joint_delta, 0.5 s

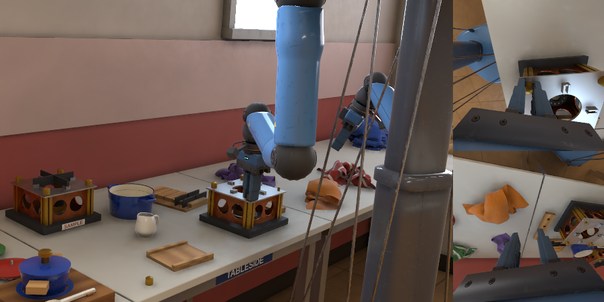R joints 12 -9 129 21 -104 -46, 417 -211 228, 32 28 -91, -67 74 0, 34. L joints -15 -16 119 0 -103 -68, 325 149 120, 0 0 -100, 99 12 0, 17. Torso joints 781. Base. Camera -1047 978 613, 86 -46 -23, -46 -89 7

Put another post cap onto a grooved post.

L500500500500501500515 B500500500
